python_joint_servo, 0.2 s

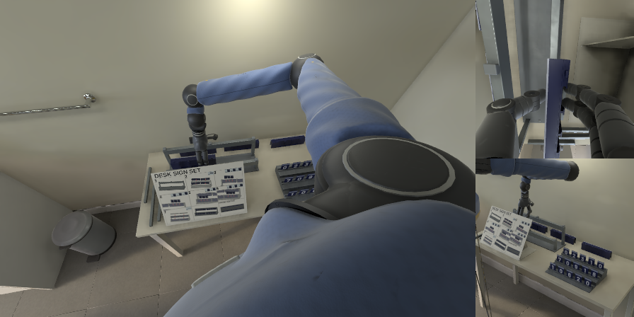R joints 72 51 -91 103 -76 -13 -8, 695 -315 177, 0 5 -100, -85 53 2, 27, tips 0 -24 175, 15 25 178, -15 25 178. Torso joints 886. Base. Head -41 52. Camera 114 -57 955, 46 -40 -79, -65 -76 0
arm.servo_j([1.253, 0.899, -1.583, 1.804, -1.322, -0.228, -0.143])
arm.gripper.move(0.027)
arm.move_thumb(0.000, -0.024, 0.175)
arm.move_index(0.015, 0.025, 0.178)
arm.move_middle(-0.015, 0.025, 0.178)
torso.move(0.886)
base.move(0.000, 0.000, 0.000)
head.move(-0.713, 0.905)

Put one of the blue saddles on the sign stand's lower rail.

arm.servo_j([1.293, 0.853, -1.652, 1.780, -1.275, -0.215, -0.121])
arm.gripper.move(0.012)
arm.move_thumb(0.000, 0.008, 0.160)
arm.move_index(0.015, -0.003, 0.167)
arm.move_middle(-0.015, -0.002, 0.167)
torso.move(0.885)
base.move(0.000, 0.000, -0.001)
head.move(-0.710, 0.905)
